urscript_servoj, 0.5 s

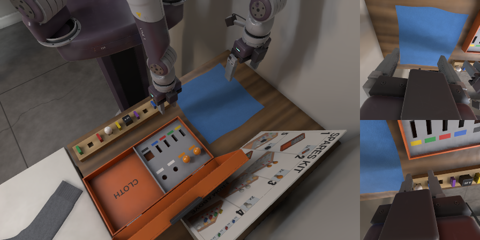R joints -38 42 18 111 -1 9 31, 332 19 82, 1 0 -100, 13 -99 0, 38. L joints 13 25 14 116 0 26 -13, 393 268 192, 0 0 -100, 0 -100 0, 94. Torso joints 824. Base. Camera 698 -140 710, -41 24 -88, 50 87 0
servoj([-0.6558, 0.7248, 0.3119, 1.9390, -0.0218, 0.1549, 0.5497]) # right
rq_move(152) # right
servoj([0.2298, 0.4289, 0.2427, 2.0197, -0.0017, 0.4517, -0.2283]) # left
rq_move(0) # left
set_torso([0.824])
set_base([0.000, 0.000, 0.0000])

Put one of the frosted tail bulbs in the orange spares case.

servoj([-0.8070, 0.6616, 0.3707, 2.0595, 0.0287, 0.0454, 0.6497]) # right
servoj([0.2291, 0.4312, 0.2423, 2.0171, -0.0016, 0.4520, -0.2278]) # left
set_base([0.000, 0.000, -0.0001])
